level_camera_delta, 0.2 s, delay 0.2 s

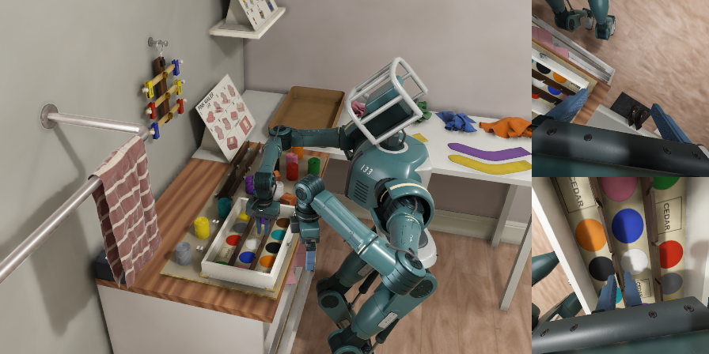R -6 1123 1395, 0 100 0, -96 0 27, 15. L 114 919 1054, 1 100 1, 9 1 -100, 110. Base. Camera 1210, 0 54 84, 100 0 0

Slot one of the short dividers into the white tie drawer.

R463480586500500500500 L500500500
